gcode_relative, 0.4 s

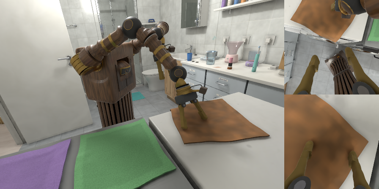R 618 -263 19, 40 -30 -87, -60 -80 1, 100. L 454 -89 161, 29 -16 -94, -31 -95 7, 76. Camera 645 -777 370, -41 82 -40, 91 41 -8

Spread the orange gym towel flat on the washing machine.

T1 G91 G1 X17.2 Y-30.6 Z-0.5 A0.1 B0.0 C7.5 S100.0
T2 G91 G1 X8.8 Y-34.9 Z-21.4 A-2.3 B-6.3 C-5.4 S64.7
